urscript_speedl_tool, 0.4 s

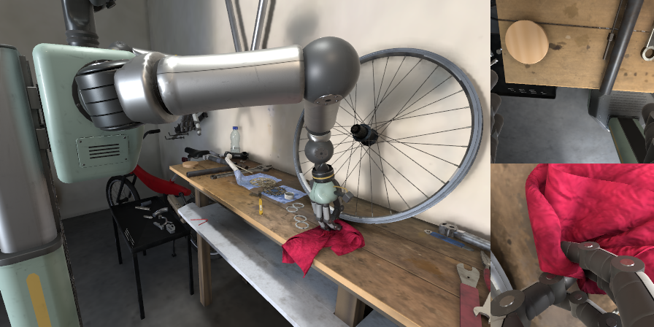R 261 378 676, 25 97 1, -84 22 -49, 0, tips 0 -3 142, 23 -4 143, 0 14 149, -23 -16 138. L -267 190 1276, 0 100 0, 59 0 -81, 126, tips 0 76 145, 23 -74 147, 0 -74 147, -23 -74 147. Camera 404, 0 27 96, 100 -1 0

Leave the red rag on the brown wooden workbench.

speedl(in_tool([0.064, -0.026, 0.013, 0.00, 0.01, -0.28]), a=5) # right
rq_move(255) # right
set_thumb([0.000, 0.000, 0.000]) # right
set_index([0.000, 0.000, 0.000]) # right
set_middle([0.000, 0.000, 0.000]) # right
set_ring([0.000, 0.000, 0.000]) # right
speedl(in_tool([-0.001, -0.002, 0.000, 0.00, 0.00, 0.00]), a=5) # left
rq_move(0) # left
set_thumb([0.000, 0.000, 0.000]) # left
set_index([0.000, 0.000, 0.000]) # left
set_middle([0.000, 0.000, 0.000]) # left
set_ring([0.000, 0.000, 0.000]) # left
